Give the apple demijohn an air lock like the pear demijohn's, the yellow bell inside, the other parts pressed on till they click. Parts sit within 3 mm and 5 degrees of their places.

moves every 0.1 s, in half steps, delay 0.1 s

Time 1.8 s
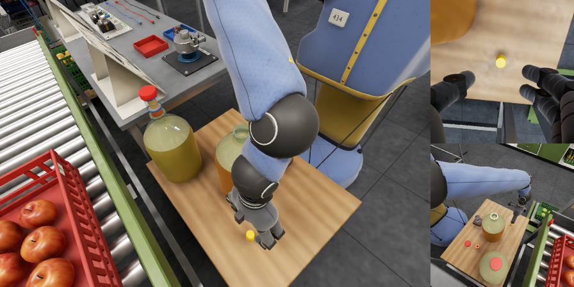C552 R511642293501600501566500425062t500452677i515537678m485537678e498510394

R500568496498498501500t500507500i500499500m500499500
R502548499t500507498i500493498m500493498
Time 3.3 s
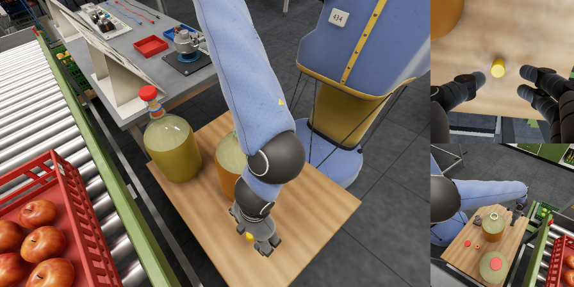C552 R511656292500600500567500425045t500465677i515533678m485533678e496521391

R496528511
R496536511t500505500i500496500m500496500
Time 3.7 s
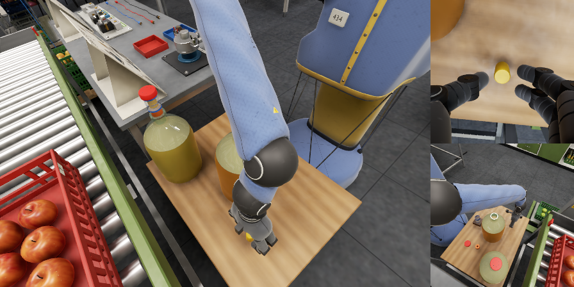C552 R510662294500600500567500425036t500470677i515529678m485529678e495524391

R503516503t500505500i500496500m500496500
R503506501t500505500i500496500m500496500
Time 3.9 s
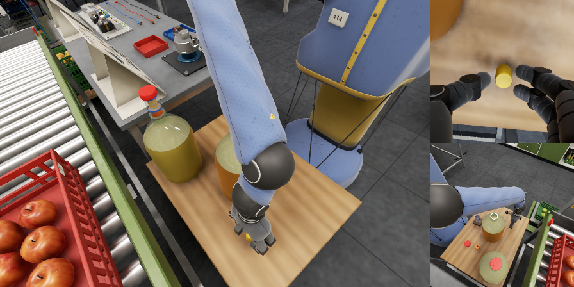C552 R510665294500600500567500425031t500474677i515527678m485527678e495526391

Rt500505500i500496500m500496500
Rt500505500i500496500m500496500
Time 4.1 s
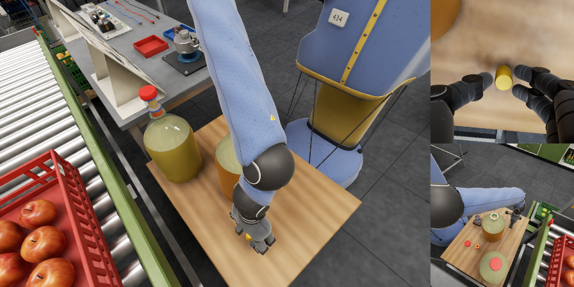C552 R510666294500600500567500425026t500476677i515525678m485525678e495527390

Rt500505500i500496500m500496500
Rt500505500i500496500m500496500
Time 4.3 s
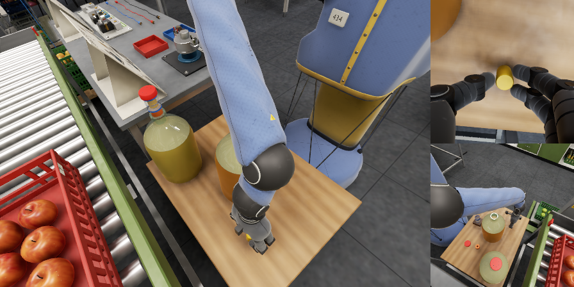C552 R510666294500600500567500425021t500479677i515522678m485522678e495527390

Rt500505500i500496500m500496500
Rt500499500i500496500m500501500
Rt500503499i500499500m500498500
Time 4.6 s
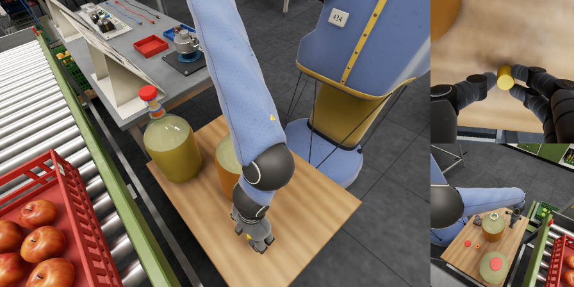C552 R510666294500600500567500425017t500481677i515521678m485521678e494527390

Rt500507497i500497498m500496498
Rt500510496i500496498m500493498
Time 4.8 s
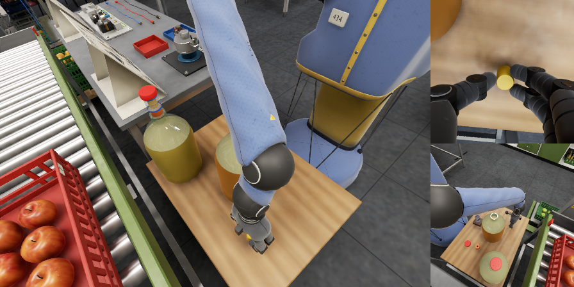C552 R510666294500600500567500425018t500480677i515520678m485522678e494527390

R503496501t500507497m500495498
R503482501t500507498m500494499
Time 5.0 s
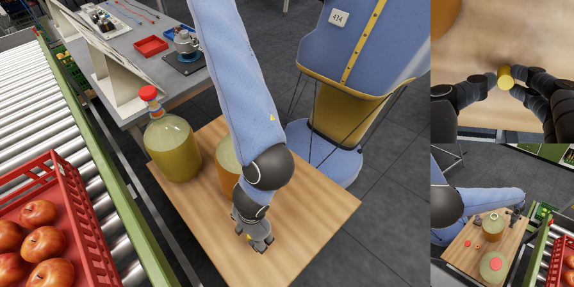C552 R510666294500600500567500425016t500482676i515520678m485521678e494527390

R504462500i500495499m500494498
R512440502t500507498e509464505
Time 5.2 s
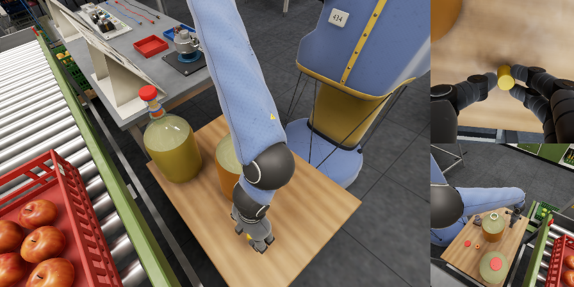C552 R510665294500600500567500425015t500483676i515520678m485521678e494526391

R525426502m500493498e513452505
R547422508500498500500
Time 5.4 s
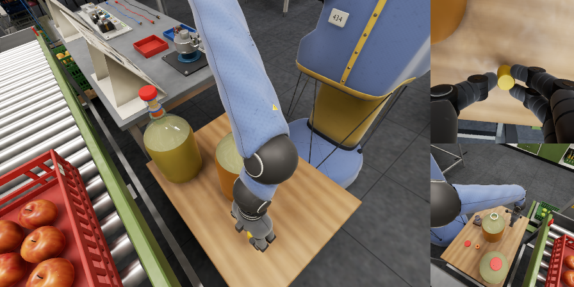C552 R511659294500600500567500425015t500483677i515520678m485521678e495522392

R568428516
R580438524502496499500t500508497i500494498
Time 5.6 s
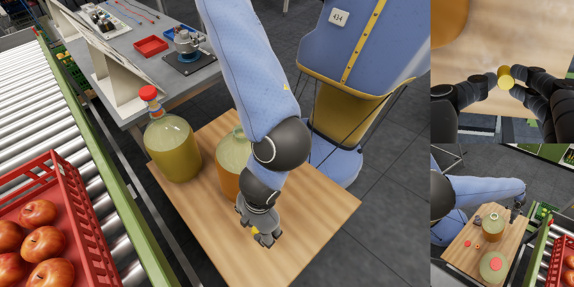C552 R516650295500600499567499426015t500483677i515520678m485521678e496516393

R588448532t500509497i500493498m500492498e518460505
R589458544502496499500t500509496m500492497
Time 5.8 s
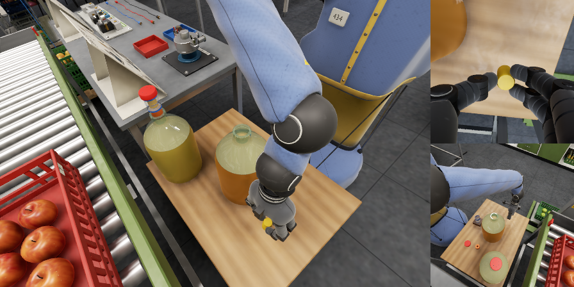C552 R524644297500600499568499427015t500483677i515520678m485521678e497511395

R586462557t500510496
R571464569502498499500
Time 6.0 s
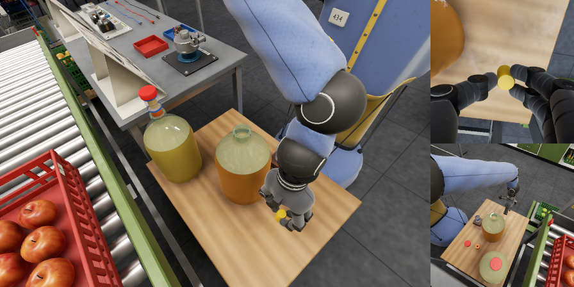C552 R533639302500600499569500427015t500483677i515520678m485521678e499506396

R559468581502496499500e485470535
R546474591e477472543
